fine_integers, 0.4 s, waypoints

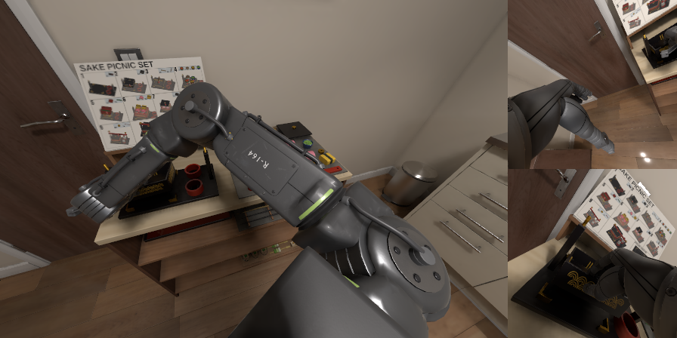R 630 -16 909, 33 -11 -94, 82 -45 34, 3, tips 13 31 104, 20 46 105, 5 47 104, -9 36 47, -18 35 43. L 428 342 1162, 0 0 -100, -100 0 0, 81, tips 13 10 103, 18 -89 104, 3 -90 105, -11 -90 102, -24 -88 86. Base. Head -42 43. Camera 114 -54 1331, 54 -50 -68, -67 -74 0
63047,-1559,90908,24447,14698,3335,290,1262,3093,10374,1983,4608,10518,485,4678,10439,-888,3576,4666,-1831,3465,4270,42773,34229,116228,22212,-22195,-3,8060,1267,1035,10330,1774,-8904,10425,335,-8953,10525,-1055,-9012,10210,-2365,-8788,8574,0,0,0,-7395,7437

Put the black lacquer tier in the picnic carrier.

62801,-1523,89700,24452,14526,3231,0,1397,4228,9987,1868,3924,10234,504,4146,10184,-861,3556,4679,-1765,3386,4339,42851,34237,116211,22215,-22199,-10,8060,1265,1034,10330,1775,-8904,10425,335,-8953,10525,-1056,-9012,10210,-2366,-8788,8574,17,9,-5,-7377,7441
